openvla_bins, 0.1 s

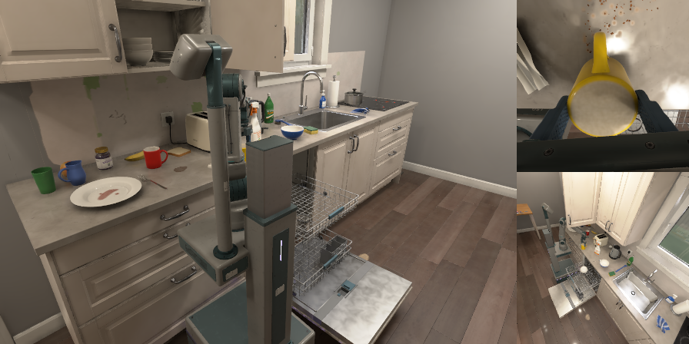R -81 -122 1523, 1 92 40, 64 -31 70, 75. Base. Camera 1508, -1 -91 -40

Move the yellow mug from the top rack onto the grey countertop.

128 129 128 128 128 128 151 128 128 128
